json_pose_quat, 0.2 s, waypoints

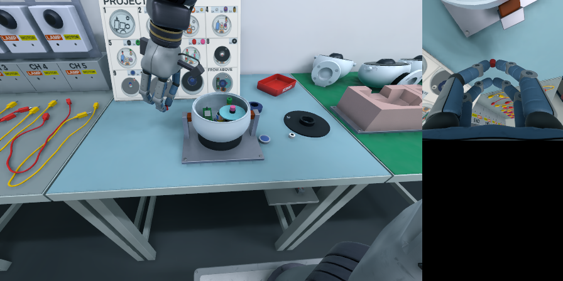R 715 291 847, 12 29 -95, -92 40 0, 8, tips 18 -11 147, 18 12 147, -18 7 145, -18 -8 145. Base. Head -4 43. Camera 317 184 1071, 73 -5 -68, -7 -100 0
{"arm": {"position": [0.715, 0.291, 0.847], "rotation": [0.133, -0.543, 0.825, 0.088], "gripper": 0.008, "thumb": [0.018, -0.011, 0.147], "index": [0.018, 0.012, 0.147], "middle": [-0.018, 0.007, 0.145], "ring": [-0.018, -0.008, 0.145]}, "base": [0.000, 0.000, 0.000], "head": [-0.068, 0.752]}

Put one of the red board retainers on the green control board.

{"arm": {"position": [0.712, 0.248, 0.876], "rotation": [0.136, -0.485, 0.861, 0.075], "gripper": 0.000, "thumb": [0.018, -0.009, 0.146], "index": [0.018, 0.007, 0.145], "middle": [-0.018, 0.006, 0.145]}, "head": [-0.070, 0.752]}
